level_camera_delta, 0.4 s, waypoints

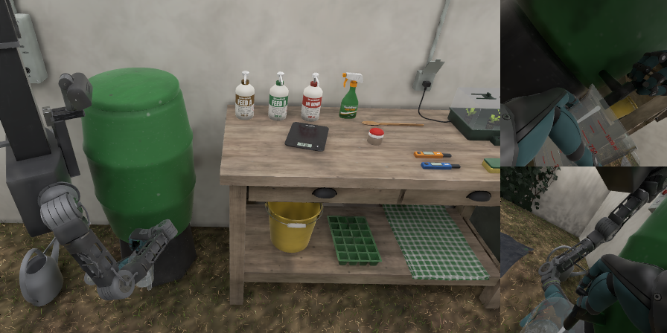R -497 1315 1195, -34 94 8, -91 -35 23, 6, tips 13 36 124, 23 56 126, 3 58 125, -13 56 121. L -494 1453 1194, 96 2 -27, -27 -2 -96, 96, tips 15 14 122, 20 -107 123, 4 -106 125, -13 -105 123. Base. Camera 1714, 2 57 82, 100 -3 0

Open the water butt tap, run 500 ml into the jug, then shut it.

R503498499500501500494t507528487i497479490m501493497r501493498 L502499500500500500494t501475503i500524505m500511501r501509502 B500500500
